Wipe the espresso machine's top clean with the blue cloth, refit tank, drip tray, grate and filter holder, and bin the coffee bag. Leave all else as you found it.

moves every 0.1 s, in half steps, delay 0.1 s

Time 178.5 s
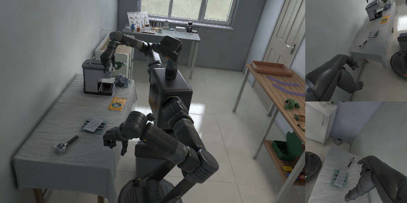C532 R437665614500600500460500408072t515487623i515606624m506543575r490540566l479539559e507646670 L476664423500600500573500431045t515483624i524424625m506423626r490460566l479461560e558655399

B510498501
hold
hold
hold
hold
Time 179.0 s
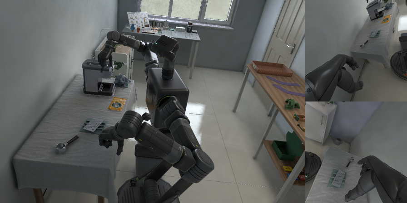C532 R435664614499600500460500408072t515487623i515606624m506543575r490540566l479539559e505646670 L475664423500600500573500431045t515483624i524424625m506423626r490460566l479461560e555655399

hold
hold
hold
hold
hold
R493526496500488500500
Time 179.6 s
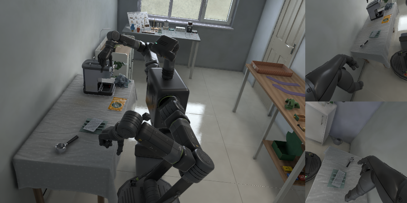C532 R435664614499600500460500408072t515487623i515606624m506543575r490540566l479539559e505646670 L475664423500600500573500431045t515483624i524424625m506423626r490460566l479461560e555655399

R484554490500476500500
R479572487500470500500
R477578486500466500500
R477578486500464500500
R477580486500462500500
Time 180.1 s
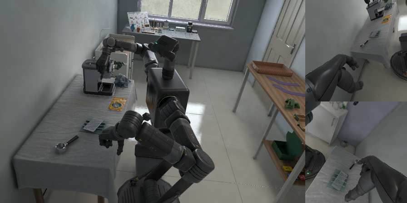C532 R431680611500600500484500401072t515487623i515606624m506543575r490540566l479539559e497650669 L475664423500600500573500431045t515483624i524424625m506423626r490460566l479461560e555655399

R479578487500464500500
R479576487500464500500
R479574487500464500500
R481574487502464501500
R481574487502464501500
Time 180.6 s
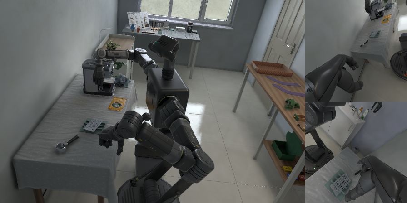C532 R426701608500600499518499402072t515487623i515606624m506543575r490540566l479539559e485659665 L475664423500600500573500431045t515483624i524424625m506423626r490460566l479461560e555655399

R479574487500462500500
R479572487500464500500
R481574487500464500500
R483574488502464501500
R481574487502464501500e456536462
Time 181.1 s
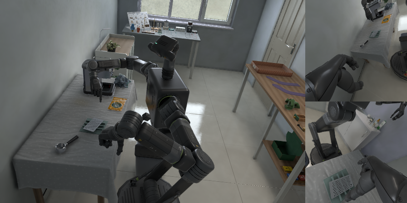C532 R421721604500600499550499413072t515487623i515606624m506543575r490540566l479539559e472672656 L475664423500600500573500431045t515483624i524424625m506423626r490460566l479461560e555655399

R481574487502464501500e455534459
R479572487500464500500
R481576487500462500500
R481578487499462502500
R481580487502464501500
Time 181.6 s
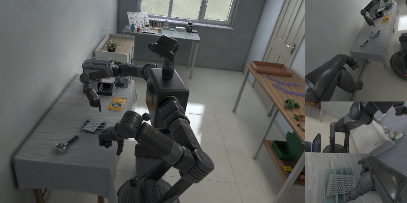C532 R416742601500600500576500435072t515487623i515606624m506543575r490540566l479539559e461682643 L475664423500600500573500431045t515483624i524424625m506423626r490460566l479461560e555655399

R481576487502466501500
R483564488500470500500
R488550492499478502500
R491530495501486503500
R496512499
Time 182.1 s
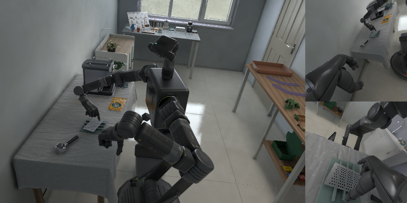C532 R411760597500600500590500457072t515487623i515606624m506543575r490540566l479539559e454689630 L475664422500600500573500431045t515483624i524424625m506423626r490460566l479461560e555655399

hold
hold
hold
R500500500
R502504501
R504524501498498499500
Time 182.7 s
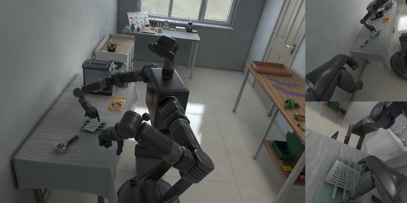C532 R411760597500600500591501459072t515487623i515606624m506543575r490540566l479539559e454689630 L475664422500600500573500431045t515483624i524424625m506423626r490460566l479461560e555655399

R508546503
R506550502
R504542501
R500532500
R501528503
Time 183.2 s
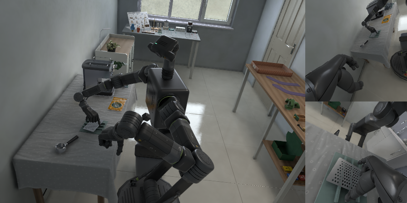C532 R412771597500600500591500459072t515487623i515606624m506543575r490540566l479539559e454694625 L475664422500600500573500431045t515483624i524424625m506423626r490460566l479461560e555655399

R502516501
hold
R499500502
hold
hold
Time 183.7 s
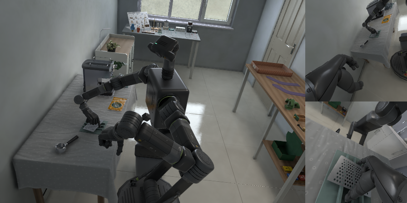C532 R412774597500600500591500459072t515487623i515606624m506543575r490540566l479539559e454695624 L475664422500600500573500431045t515483624i524424625m506423626r490460566l479461560e555655399

R500498500
hold
Rt500511502i499495502
Rt500517502i499489502
Ri500489501
Rt500499500i500499500
Rt500504501i500497501m500500499
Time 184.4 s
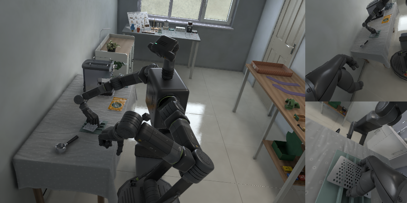C532 R412774597500600500591500459058t515498624i515598626m506543575r490540566l479539559e454695624 L475664422500600500573500431045t515483624i524424625m506423626r490460566l479461560e555655399

Rt500510502i500492503m501500497r500500497l500501498
Rt501515502i501487503l501500497
Rm500500497r500500497l501501497
Rm500500497r500500497l501501498
Ri500488502m500500497r500500497l500500498
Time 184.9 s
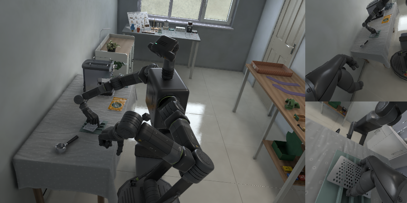C532 R412774597500600500591500459057t515498625i515598626m506543571r490540563l479540556e454695624 L475664422500600500573500431045t515483624i524424625m506423626r490460566l479461560e555655399

Rm500500497r500500497l500500498
Rt500514501m500500497r500500497l500500498
hold
Rm500500497r500501498l500501498
hold
R501500503
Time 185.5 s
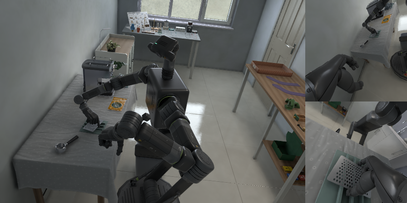C532 R412774597500600500591500459057t515499625i515598626m506543565r490541558l478541552e454695624 L475664422500600500573500431045t515483624i524424625m506423626r490460566l479461560e555655399

Rm500501498r499501499l500501499
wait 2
R499486502m500501499r500501499l500500499e497488508
R499468502
R499448502
R503438503500502500500
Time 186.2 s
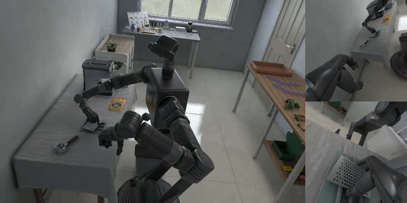C532 R412771598500600500591500459057t515499625i515598626m506545563r490542556l478542551e454693626 L475664422500600500573500431045t515483624i524424625m506423626r490460566l479461560e555655399

R508430509500512500500
R511436517498522499500
R516458522499530497500
R518478523501536498500
R518490523500538500500
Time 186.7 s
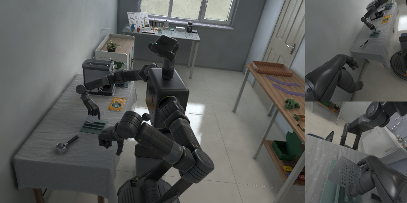C532 R415756601500600500583500444057t515499625i515598626m506545563r490542556l478542551e460687640 L475664422500600500573500431045t515483624i524424625m506423626r490460566l479461560e555655399

R517490525498538499500
R517490525498538499500
R518490523500536500500e536478542
R518490523500536500500e539474541
R518490523500538500500
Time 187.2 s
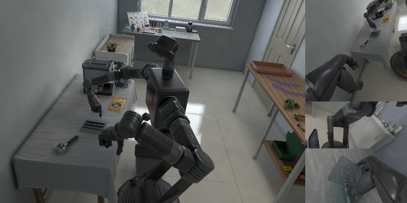C532 R419753607500600500559500419057t515499625i515598626m506545563r490542556l478542551e470682651 L475664423500600500573500431045t515483624i524424625m506423626r490460566l479461560e555655399

R518490523500538500500
R518492523500536500500
R518490523500536500500
R516490522499536502500
R516490522499536502500
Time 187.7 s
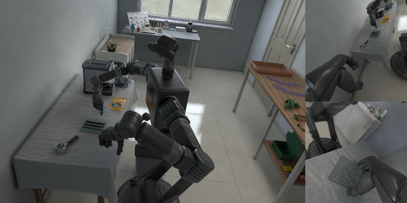C532 R424751613500600500527500404057t515499625i515598626m506545563r490542556l478542551e482674660 L475664423500600500573500431045t515483624i524424625m506423626r490460566l479461560e555655399

R516490522500536500500
R514492520498530499500
R512494515498522499500
R506496508500514500500
R501498503
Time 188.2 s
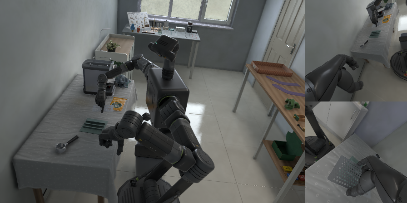C532 R428749618500600500501500400057t515499625i515598626m506545563r490542556l478542551e488666665 L475664423500600500573500431045t515483624i524424625m506423626r490460566l479461560e555655399

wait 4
R498498499
hold
hold
R499498497 B501499497
B503497486
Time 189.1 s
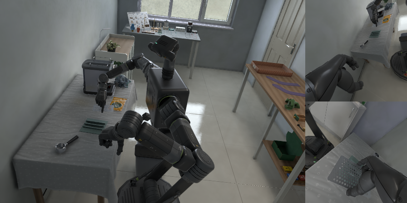C532 R428749618500600500499500400057t515499625i515598626m506545563r490542556l478542551e489666665 L475664423500600500573500431045t515483624i524424625m506423626r490460566l479461560e555655399

B506493472
B510490458
B513487446
B514484437
B516482430
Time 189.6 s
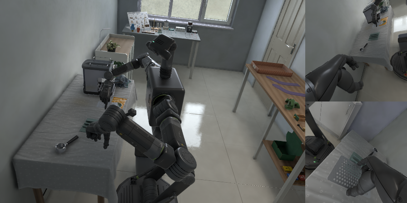C532 R436749636500600500485500401057t515499625i515598626m506545563r490542556l478542551e505666675 L454664436500600500562500422045t515483624i524424625m506423626r490460566l479461560e525655402

B516482429
R501500503 B516482429
B515483433
B513485440
B511488449
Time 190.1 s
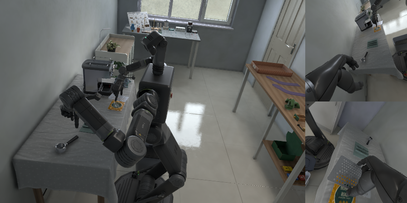C532 R455749666500600500460500409057t515499625i515598626m506545563r490542556l478542551e532666685 L420664468500600500539500408045t515483624i524424625m506423626r490460566l479461560e482655415

B509491461
B505494476
hold
hold
Rt501513501r500501500
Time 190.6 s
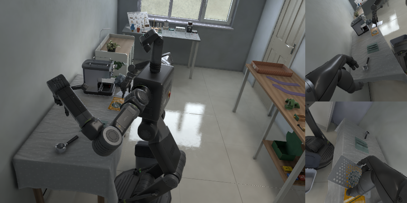C532 R465750676500600500450500413057t515499625i515598626m506545563r490542556l478542551e541666686 L410664482500600500530500404045t515483624i524424625m506423626r490460566l479461560e469655422

hold
hold
hold
hold
hold
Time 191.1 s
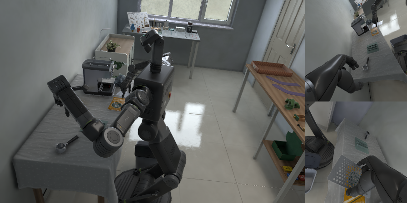C532 R466749675500600500451500413057t515499625i515598626m506545563r490543556l478542551e541666686 L411664481500600500530500405045t515483624i524424625m506423626r490460566l479461560e469655422

hold
hold
R500508500e503516499 L498510499e504504499
R500526500e505536498 L497526501e507514498
R500544500e503552497 L499542502e510522497
R500548500e501558496 L500548500e512524496
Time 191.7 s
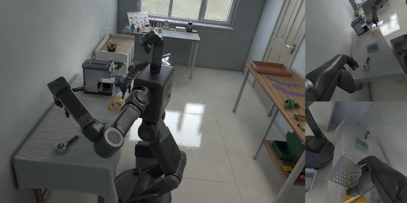C532 R466753675500600500451500413057t516499625i515598626m506545563r490543556l478542551e542673685 L411668482500600500530500405045t515483624i524424625m506423626r490460566l479461560e471658421

R500540500e503550497 L498542499e510524497
R500534500e503540499 L498534499e504524499
R497530501e502538501 L497532501e504524499
R497528501e504540501 L499530502e504524499
R498522499e506536500 L500522500e502522501
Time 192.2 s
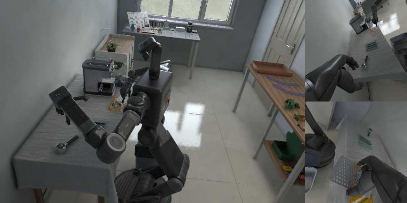C532 R466764675500600500450500413057t516499625i515598626m506545563r490543556l478542551e543685685 L411679481500600500530500405045t515483624i524424625m506423626r490460566l479461560e473664421

R498506499e504520499 Le502508501
Re503506499
hold
hold
hold
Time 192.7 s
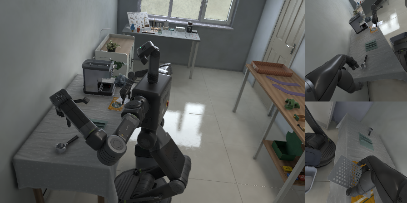C532 R466766675500600500451500413057t516499625i515598626m506545563r490543556l478542551e544688685 L411680481500600500530500405045t515483624i524424625m506423626r490460566l479461560e473665421

R491498520500510500500
R483494543500522500500
R478492558500532500500
R476492564501536498500
R475490566501538498500
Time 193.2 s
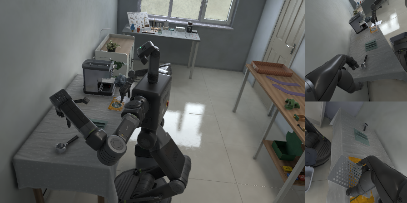C532 R462765684500600500436500423057t516499625i515598626m506545563r490543556l478542551e543689685 L411680481500600500530500405045t515483624i524424625m506423626r490460566l479461560e473665421

R474490565500536500500
R474492563500536500500
R474490563502536501500
R475490566503538499500
R474492563501538498500
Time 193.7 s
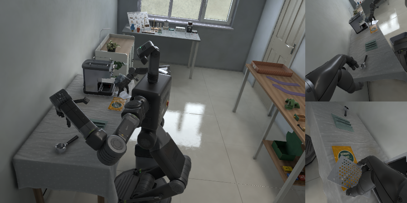C532 R455762701500600500414500449057t516499625i515598626m506545563r490543556l478542551e539692685 L411680481500600500530500405045t515483624i524424625m506423626r490460566l479461560e473665421

R475492561500536500500
R474490563502536501500
R476490564503536499500
R476490564501538498500
R474490565500538500500
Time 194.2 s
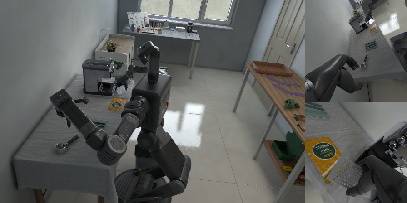C532 R449760718501600499402501481057t516499625i515598626m506545563r490543556l478542551e533696684 L411680481500600500530500405045t515483624i524424625m506423626r490460566l479461560e473665421

R474490563502534501500t499513501
R480492552503528499500
R484494539503522499500
R490496524502514501500
R495496509
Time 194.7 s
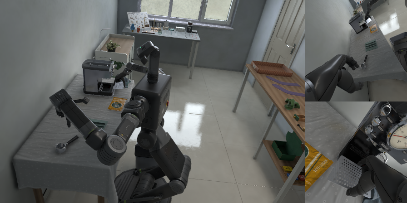C532 R443758732502600499400502508057t515499625i515598626m506545563r490543556l478542551e524698684 L411680482500600500530500405045t515483624i524424625m506423626r490460566l479461560e473665421

hold
R500498500500500500500
hold
hold
R498498499
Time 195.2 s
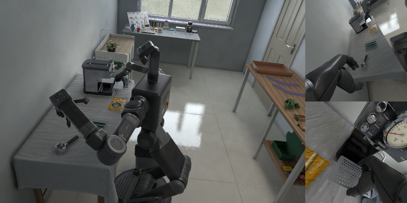C532 R443758733501600499400501509057t515499625i515598626m506545563r490543556l478542551e524698684 L411680482500600500530500405045t515483624i524424625m506423626r490460566l479461560e473665421

hold
R496500501
R481506500
R464514500
R455518502502500501500
R451518502
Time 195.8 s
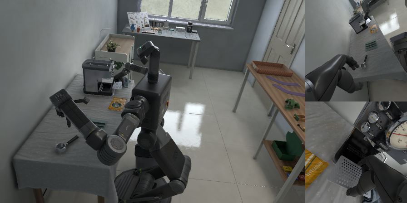C532 R438760733501600499400501509057t515499625i515598626m506545563r490543556l478542551e517701683 L411680482500600500530500405045t515483624i524424625m506423626r490460566l479461560e473665421

R453518503502498501500
R458516500t501513501
R468516500
R477514500
R483512500
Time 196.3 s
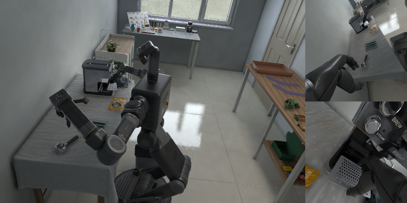C532 R428766733501600500400501508057t515499625i515598626m506545563r490543556l478542551e502702679 L410680482500600500530500405045t515483624i524424625m506423626r490460566l479461560e473665421

R485510499
hold
hold
hold
hold
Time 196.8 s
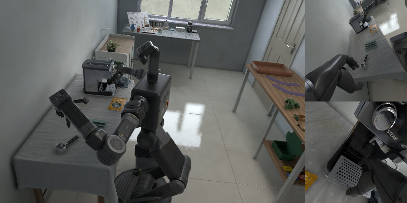C532 R425767733501600500400501508057t515499625i515598626m506545563r490543556l478542551e498702678 L410680481500600500530500405045t515483624i524424625m506423626r490460566l479461560e473665421

R500500500
Rt501510501i500491502
Rt500503501i500497501
Rt500499500i501500500
Rt500499500i500501500
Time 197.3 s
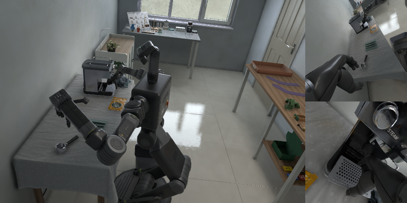C532 R425768733501600500400501508060t515497625i515599626m506545563r490543556l478542551e498702677 L410680481500600500530500405045t515483624i524424625m506423626r490460566l479461560e473665421

Rt500499500i500502499
Rt500499500i500503499
Rt500494499i500504499m500499502r500499501l500499501
R500498500t500493499i500504499m500499505r500498504
Rt500494498i500503499m500500506r500499504l501498505
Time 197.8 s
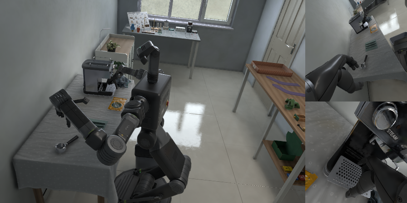C532 R425768733501600500400501508066t515493624i515603625m506545564r490542557l478541551e498702677 L410680481500600500530500405045t515483624i524424625m506423626r490460566l479461560e473665421

Rt500497499m500500506r500499507l501499504
Rm500500506
Rm500499505r500499505l501499503
Ri500502499r500500502
Rl500499502
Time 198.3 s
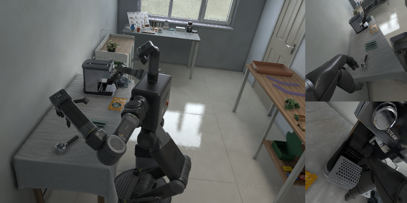C532 R425768733501600500400501508070t515488623i515603625m506544574r490540565l479539557e498702677 L410680481500600500530500405045t515483624i524424625m506423626r490460566l479461560e473665421

Rl500500502
hold
Rr500500501
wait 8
R501490503500494506500
R502484505501488511500
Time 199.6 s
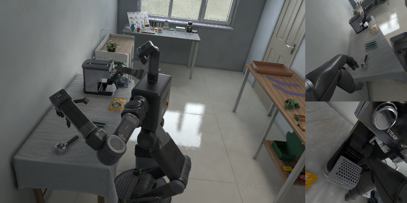C532 R425767733499600500400499506069t515488623i515601625m506543574r490540566l479539559e498702678 L410680481500600500530500405045t515483624i524424625m506423626r490460566l479461560e473665421

R510482508501488511500
R515484505499490508500
R530492504500494506500
R540496501
R547498499500500500500
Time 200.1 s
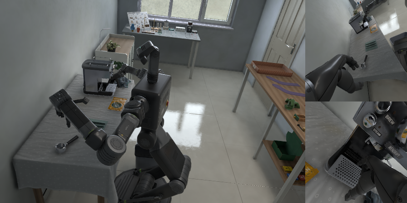C532 R431764735492600500400492499069t515488623i515601625m506543574r490540566l479539559e506703680 L410680481500600500530500405045t515483624i524424625m506423626r490460566l479461560e473665421

R543500498
R530508498e533500507
R513512500
R503510499
hold
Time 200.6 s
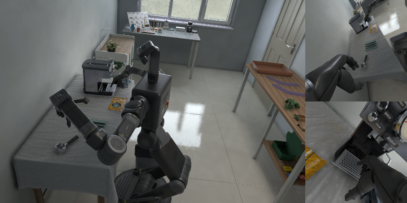C532 R437766735492600500400492499069t515488623i515601625m506543574r490540566l479539559e513704681 L411680481500600500530500405045t515483624i524424625m506423626r490460566l479461560e473665421

hold
Ri500505498
hold
R494500500
R483502500i500504499
R475504500
R472506501
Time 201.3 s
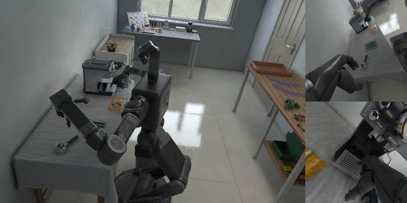C532 R435767735492600500400492499070t515488623i515604624m506543574r490540566l479539559e509704680 L411680482500600500530500405045t515483624i524424625m506423626r490460566l479461560e473665421

R472506501i500502499
R475506500
R475506500499500497500
R474504502
R475504498i500499501
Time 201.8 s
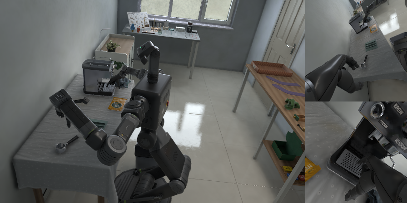C532 R428768735492600499400492499072t515488623i515607623m506543574r490540566l479539559e494699677 L411680481500600500530500405045t515483624i524424625m506423626r490460566l479461560e473665421

R485502495i500498501
hold
Ri501497501
hold
Ri502497501
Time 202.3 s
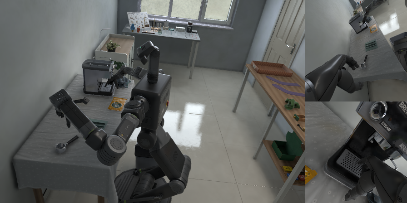C532 R425768734492600499400492499072t515488623i514607623m506543574r490540566l479539559e491698676 L411680481500600500530500405045t515483624i524424625m506423626r490460566l479461560e473665421

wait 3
Ri501496501
Ri501495502
Ri502493502
Ri502492503
Ri502491503
Ri501491502
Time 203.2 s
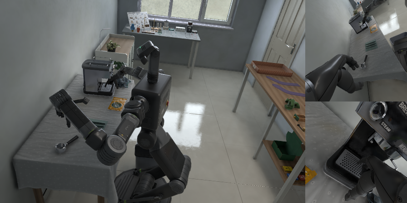C532 R425767734492600500400492499071t515488623i516604624m506543574r490540566l479539559e490698676 L411680481500600500530500405045t515483624i524424625m506423626r490460566l479461560e473665421

Ri501491502
Ri501492502
Ri501492502
Ri501491502
hold
Ri501491502
hold
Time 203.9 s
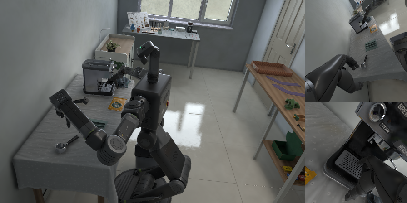C532 R425767734492600500400492499068t515488623i516600625m506543574r490540566l479539559e490698676 L410680481500600500530500405045t515483624i524424625m506423626r490460566l479461560e473665421

hold
R506508500
Ri500492502
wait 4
R506508502 L501500503
L501502503
R505508504e497502501 L499504502
Re518516504 L499504502
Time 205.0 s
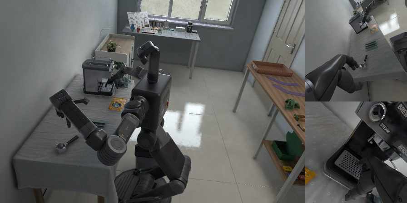C532 R425767734491600500400491499068t515488623i515599626m506543574r490540566l479539559e490697676 L411681481500600500530500405045t515483624i524424625m506423626r490460566l479461560e473665421

R508508503e529526508 L499504502e504498499
Re527524507 L499506504e506494500
Ri500493501e521520505 L499508504e504502499
R506508502e519518506 L501508503e502508501
Ri500493501e517518506 L499510502e502508501
